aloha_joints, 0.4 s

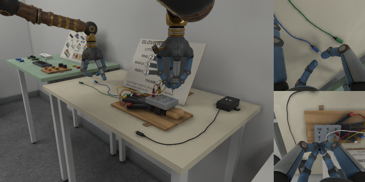R joints 41 56 -86 86 56 -91 -2, 721 -200 134, 0 0 -100, 71 70 1, 6, tips 0 -12 179, 13 1 179, -1 13 179, -12 0 179. L joints 50 58 -90 62 61 -75 7, 755 427 37, 1 -1 -100, -99 15 -1, 22, tips 0 20 163, 146 0 158, 0 -21 163, -146 0 157. Torso joints 503. Base. Camera 89 -667 373, 65 69 -33, 73 -69 0
[0.866, 1.013, -1.567, 1.084, 1.070, -1.311, 0.130, 0.11, 0.000, 0.020, 0.163, 0.146, 0.000, 0.158, 0.000, -0.021, 0.163, -0.146, 0.000, 0.157, 0.724, 0.980, -1.496, 1.499, 0.975, -1.583, -0.035, 0.03, 0.000, -0.012, 0.179, 0.013, 0.001, 0.179, -0.001, 0.013, 0.179, -0.012, 0.000, 0.179, 0.503, 0.000, 0.000, 0.000]

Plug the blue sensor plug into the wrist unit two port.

[0.829, 0.997, -1.584, 0.997, 1.080, -1.257, 0.108, 0.11, 0.000, 0.020, 0.163, 0.146, 0.000, 0.158, 0.000, -0.021, 0.163, -0.145, 0.000, 0.158, 0.716, 0.965, -1.507, 1.467, 0.959, -1.562, -0.045, 0.00, 0.000, 0.002, 0.170, -0.009, 0.000, 0.165, 0.000, -0.008, 0.166, 0.008, 0.000, 0.166, 0.503, 0.000, 0.000, 0.000]
